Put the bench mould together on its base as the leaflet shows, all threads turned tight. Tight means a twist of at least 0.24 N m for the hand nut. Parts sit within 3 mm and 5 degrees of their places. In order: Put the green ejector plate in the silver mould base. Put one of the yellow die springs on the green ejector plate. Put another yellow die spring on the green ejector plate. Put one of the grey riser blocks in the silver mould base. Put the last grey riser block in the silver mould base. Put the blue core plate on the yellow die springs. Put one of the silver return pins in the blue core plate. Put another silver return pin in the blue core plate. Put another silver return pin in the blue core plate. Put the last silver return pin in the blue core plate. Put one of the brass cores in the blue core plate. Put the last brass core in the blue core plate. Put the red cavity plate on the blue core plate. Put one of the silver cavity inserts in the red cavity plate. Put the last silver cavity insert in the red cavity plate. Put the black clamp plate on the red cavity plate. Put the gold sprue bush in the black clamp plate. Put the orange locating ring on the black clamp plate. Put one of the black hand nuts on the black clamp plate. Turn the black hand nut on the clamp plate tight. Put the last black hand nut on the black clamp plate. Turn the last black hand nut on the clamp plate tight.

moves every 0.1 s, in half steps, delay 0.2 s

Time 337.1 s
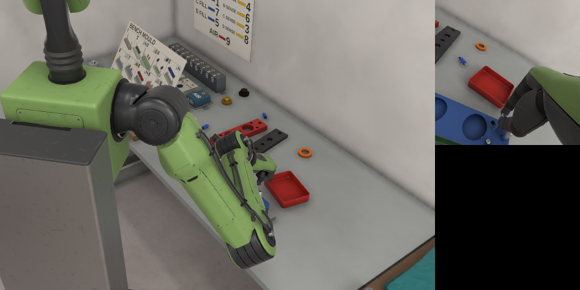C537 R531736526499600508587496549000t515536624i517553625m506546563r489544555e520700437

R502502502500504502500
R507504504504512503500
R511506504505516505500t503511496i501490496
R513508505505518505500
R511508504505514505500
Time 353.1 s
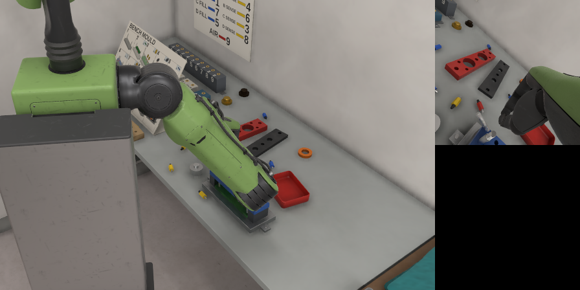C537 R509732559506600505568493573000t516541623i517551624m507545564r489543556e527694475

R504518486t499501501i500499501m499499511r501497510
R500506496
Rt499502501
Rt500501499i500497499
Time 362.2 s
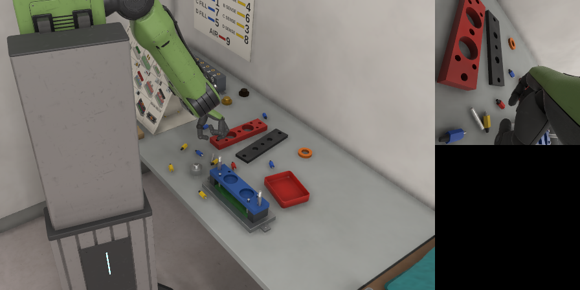C537 R499754595501584446600498498014t518526606i517567607m506543574r490540566e487682556

R501530499497512497500
R500514497499506499500
hold
hold
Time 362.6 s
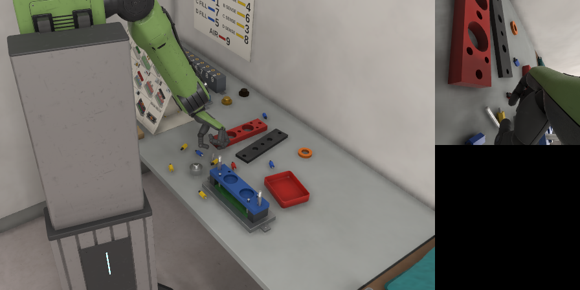C537 R499761595496582442599496488014t518526606i517567607m506543574r490540566e481684562

hold
R503508503499500501500t500504500i500496500
R506518505497502503500t500502500i500498500
R503520506497504503500t500504499i501497499m500500497r500500497
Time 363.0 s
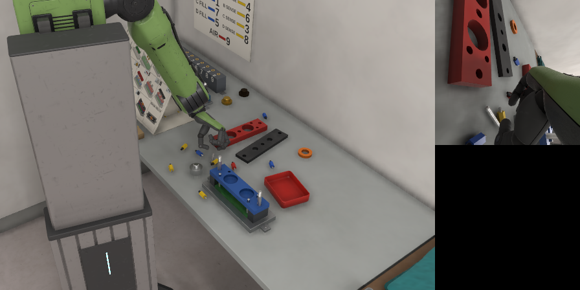C537 R499761595496581442599496487013t518527606i517567607m506543574r490540566e481684563

R502518504497504503500t500500501i500499500m500501500r501500500
R501518501t500501500i500498500m500500499r500500499
R500518500t500501501m500500502r500500502
R500518500501500501500t500501500m500500501r499500501
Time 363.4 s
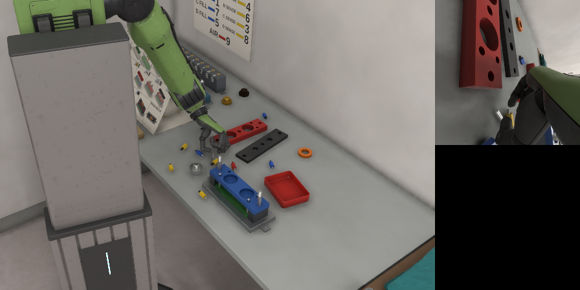C537 R500766596493580440599498485010t518529606i518564607m506544573r491540565e478684568

R500516500501500501500t500503499i500496499m500500498r500501498
Rt500501500i500500501m500500501r500500501
R500504500500500500500r500500501
Rt500502501i500497501
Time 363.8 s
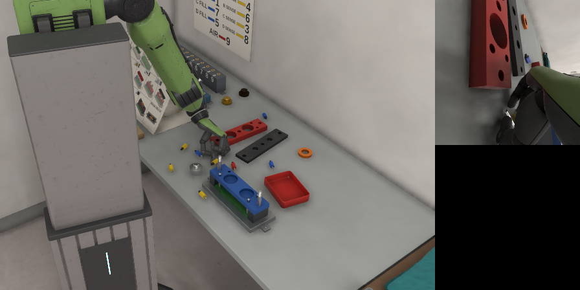C537 R500769596491580441599499485006t517532606i518562607m506543572r490541565e477684569

Rt500504501i500496501
hold
R499504499t501503500i501495500
Rt501502500i501495500
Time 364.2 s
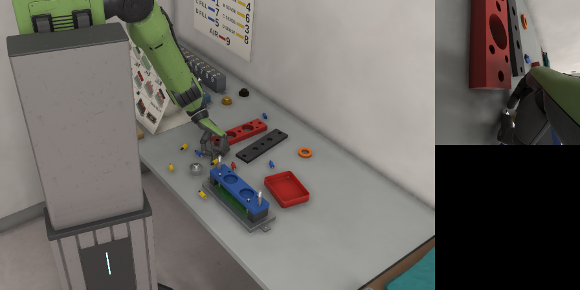C537 R500768596491580441599499484002t517535607i518560608m506543574r490540566e477684570

Rt501502500i501495500
Rt500497500i500496501
Ri500496501
Rt501500499i500499500m500500499r500500499
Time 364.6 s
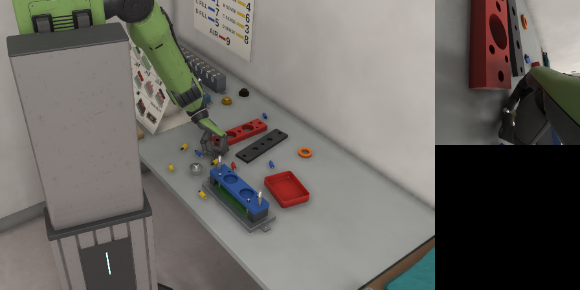C537 R500769596491580441599499484000t517536606i519556607m506543574r490540566e477684569

Rt501504499i500498499m500500497r500500497
hold
Rt501504499m500500497r500500497
Rm500500497r500500497
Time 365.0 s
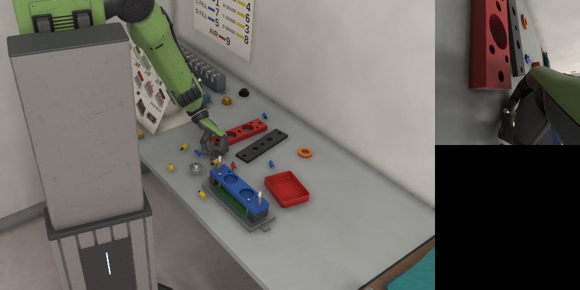C537 R500769596491580441599499484000t517536606i519555607m506543572r490540564e477684569

Ri501497499m500500497
Rm500500497r500500497
R499502499
R499498499i500497499m500500497r500501497
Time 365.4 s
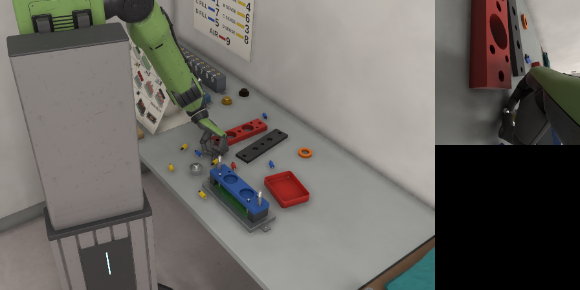C537 R500769596491580441599499484000t517536606i519555607m506543568r490540560e477684570

R499492499
R500486497499498499500m500501498
R501484499t500502499i500498500m500501500r500501500
R500484500500500497500r500500501
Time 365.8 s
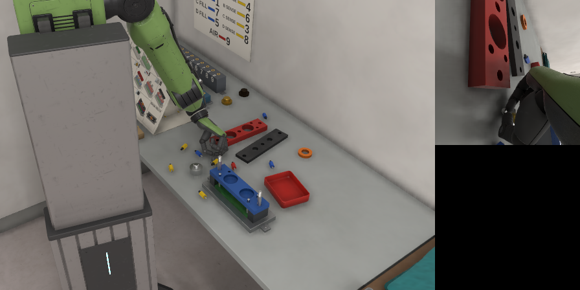C537 R500767596492580441599499485000t518537606i519554607m506544566r490541558e478684568

R500484500m500500502r500500502
R500486500499498499500
R500486500m500500502
Ri500498499
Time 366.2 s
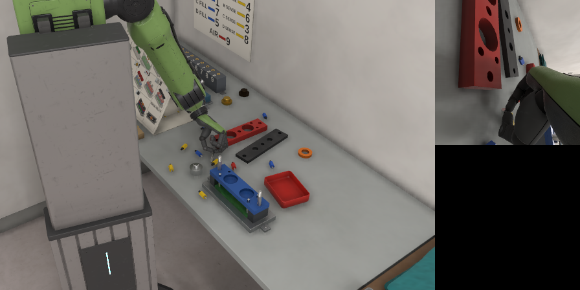C537 R500763596494580440599497486000t518537606i519554608m506544567r490542560e479684566

hold
hold
hold
R500490500507492501500
R501480499514482502500
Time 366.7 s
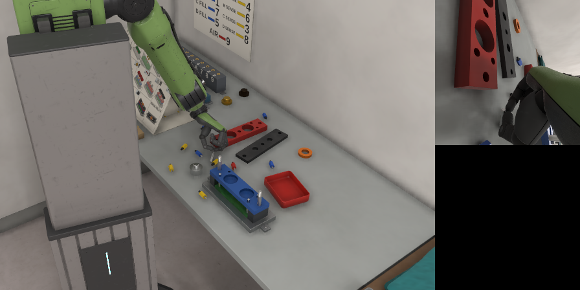C537 R500763596494580440599497486000t518537606i519554608m506544568r490542560e480684566

R501476496516480504500
R501480496514480505500t500501500r500500501
R501482499517472508500t500501500i500499500
R501484499519464512500t500502500
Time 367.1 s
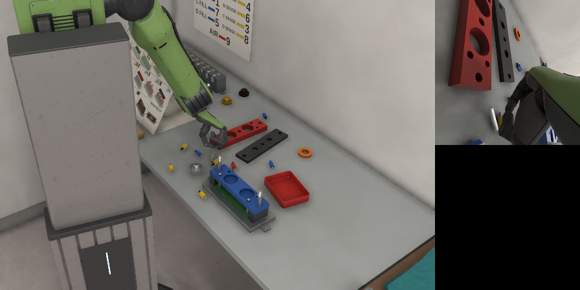C537 R500759596500585448600500498000t518538605i519553607m506544568r490542560e487682555

R501484499519462512500i500498499r500500499
R501486499517460513500t500502499i500497499m500500499
R501488499515458514500t500503499m500500498r500500498
R503488500513458512500t500501500i500499500
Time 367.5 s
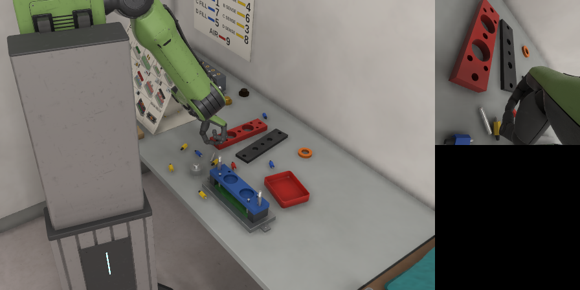C537 R501755596505592460597506525000t518539605i519552607m506544568r490542560e497677543

R501488501510458512500t500501500
R501490501509456511500t500501500i500499499m500500501r500500501
R500494500507468510500
R500498500504486504500m500500502
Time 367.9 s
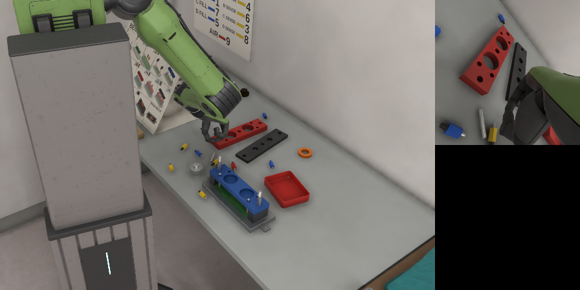C537 R502752596508596472580511559000t518539606i519552607m507544566r490542559e506668536

Rr500500501
hold
R499500501500504500500
R500500500503510500500t500497500i499504500m500500502r500499502
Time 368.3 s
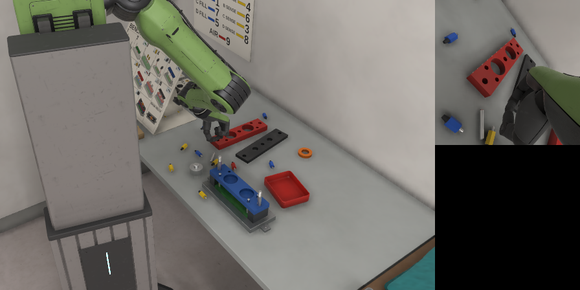C537 R502752597507596474575512565000t518540606i519552607m507544568r490542560e508665535

R500502500506518500500t500493501i499510501m500499504r500499504
R497504500507528501500t500490502i498512500m500499504r500499505
R497506500508534500500t500493501m500499504
R499508501507536498500t500496500m500500502
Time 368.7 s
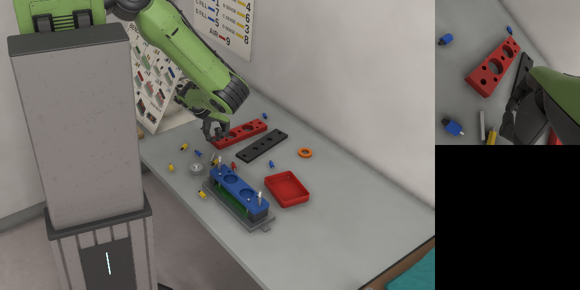C537 R502753597505597476582510557000t518535606i518558608m507543571r490541563e507667535

R499510501507536498500i500501500m500501502
R499514501507536498500
R499516501506536497500
R499518501504536496500
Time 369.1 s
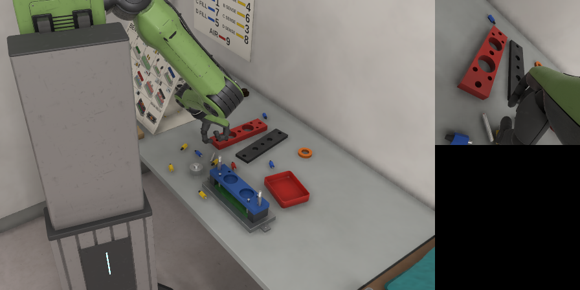C537 R501755597499598482595506530009t517530606i518564607m507543574r490540566e502672537

R499518501504536496500
R497520500503536494500
R497522500503536494500
R499522501500532494500
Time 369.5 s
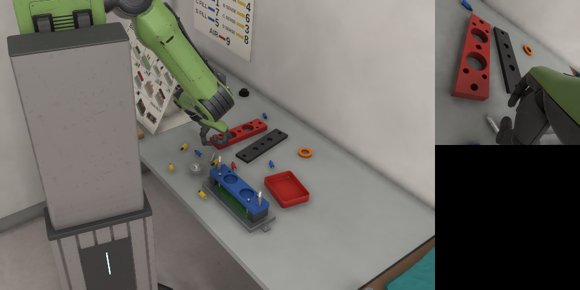C537 R500760598498599485600503503009t517530606i518564607m507544574r490540566e496677541

R499520501500528494500
R499514501498522496500
R500508500498514496500
R500504500
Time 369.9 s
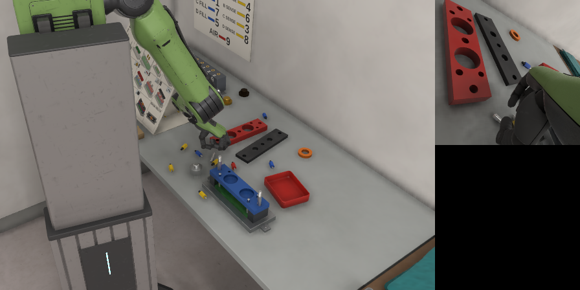C537 R500764598498599486599499483009t517530606i518564607m507544574r490540566e490681546

hold
R500500500500500500500
hold
R500502500
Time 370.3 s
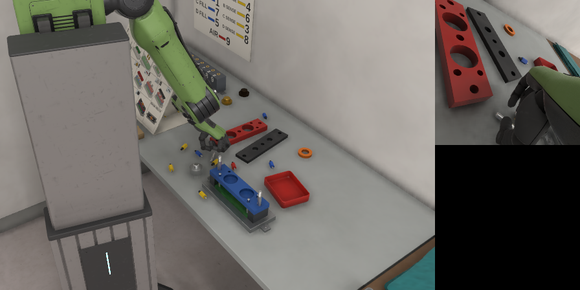C537 R500765598499599485598498479009t517530606i518564607m507544574r490540566e489682547

R500512497503498503500
R501520496
R500520497499500501500
R499516501496500502500
R499514501493500502500
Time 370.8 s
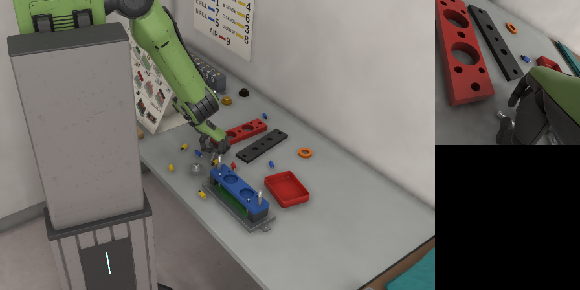C537 R500768597497599486598500479009t517530606i518564607m507544574r490540566e488682547

R500512500
Ri500500501
Rt500504500i500497501
Rt500504501
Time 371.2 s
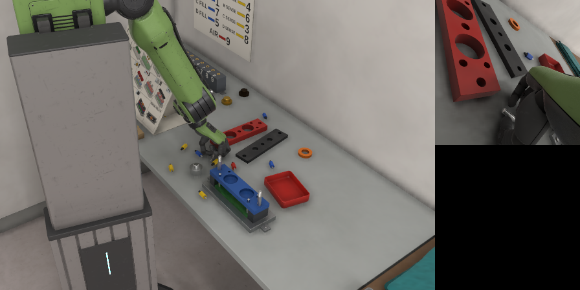C537 R500770597497598483598500479009t517530606i518564606m507544574r490540566e487683549

Ri500497501
Ri500497502
Rt500502500i500497501
Ri500496501
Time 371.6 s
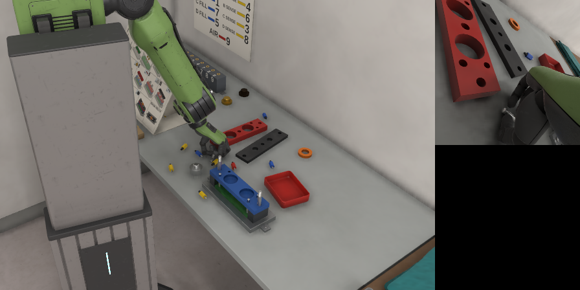C537 R500770597497598483598500479004t517534606i518562607m507544574r490540566e487683549

Rt500502500i500496501
hold
Rt500502500i500497501
Ri500496501
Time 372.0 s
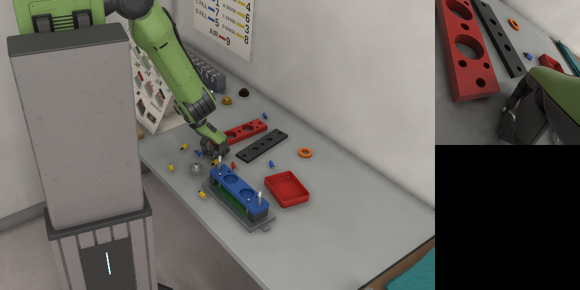C537 R500770597497598483598499479000t517536606i518559607m507544574r490540566e487683549

Rt500502500
Rt501498500i500501501
Rt501500499i500499500m500500499r500500499
Rt501502498i500498499m500500497r500500497
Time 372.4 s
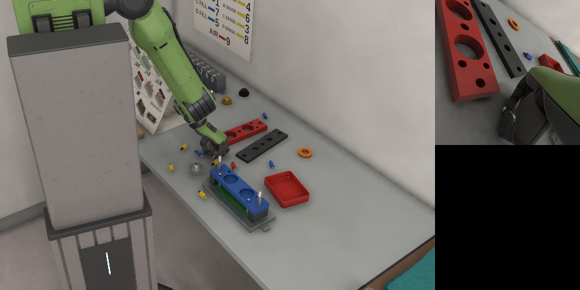C537 R500769597497598483598499479000t517537606i519556607m507544574r490540566e487683549

hold
Rt500502499m500500497r500500497
Rm500500497r500500497
Rm500500497
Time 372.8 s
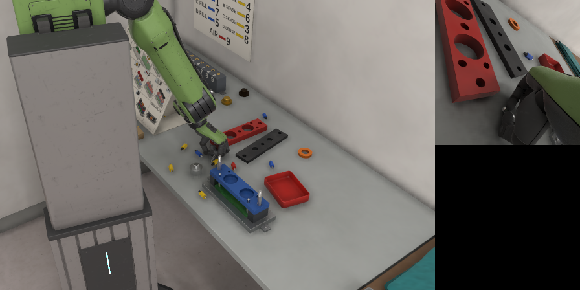C537 R500770597497598483598499479000t518537605i519556606m507544571r490540562e487683549

Rm500500497r500500497
R497502500m500500497r500501497
R497496500503498500500m500500497
R497488500506500500500m500500497
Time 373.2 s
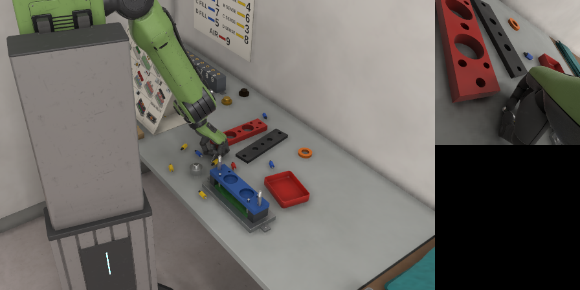C537 R500770597497599483598500479000t518537605i519556606m507544567r490541558e487683549

R500484500507500498500t500502500m500501498r500501499
R500482497507500498500t500501500i500499500m500501500r500501500
R499482499507500498500m500500502r500500501
R499482499507500498500r500500502
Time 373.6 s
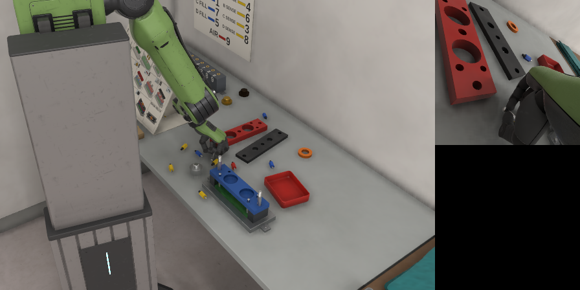C537 R500766597498599488598500479000t517537606i519556607m507545565r490542558e489682546

R500484500507500498500m500499502
R501486499r500500502
R499492499503500500500
Ri500498499
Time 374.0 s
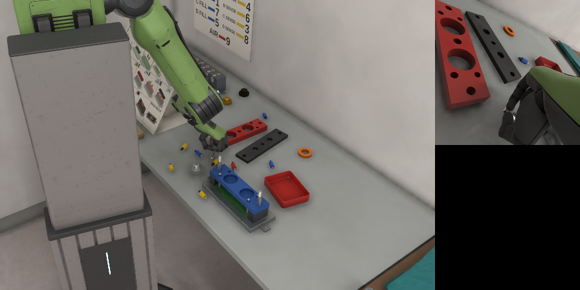C537 R500763597499600492598500479000t517537606i519556607m507544567r490542560e492680543

R500500500t500501500i500499500m500500501
Rt500501500i500499500
Rt500503501i500497501m499500507r500498506
Rt500503501i500496501
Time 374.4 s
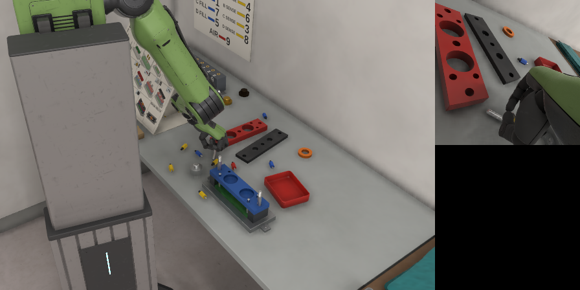C537 R500763597499600493598500479000t518538605i519555607m507543568r490542561e492680543

R500492500t500492501i499509501
R499470499500498497500t500490501
R497446500501496493500t500491500
R495424506501492493500
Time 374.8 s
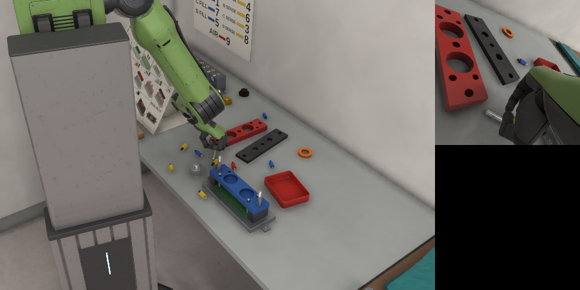C537 R500758597501600493598498480006t518532607i518562608m506543574r490540566e493679542

R491410513501488493500
R483408525501486493500
R476414538501484496500
R471432549503484500500
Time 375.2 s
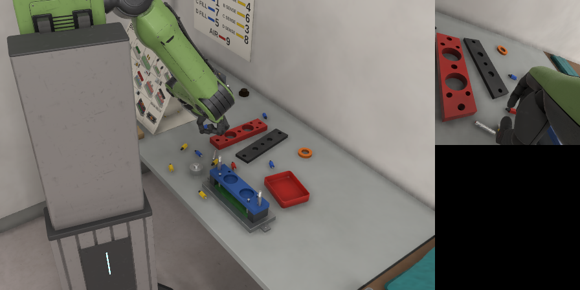C537 R498742600506600495599494488008t517530606i518563608m506543574r490540566e500674542

R471456552500486503500
R478478545499492504500
R484494529
R492500514
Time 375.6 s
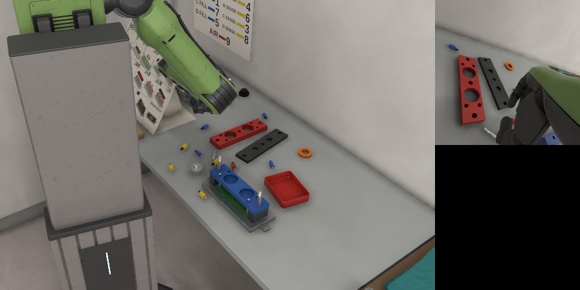C537 R492731610505600496600495498009t517530606i518563608m506543574r490540566e499675549

hold
hold
hold
B493500493
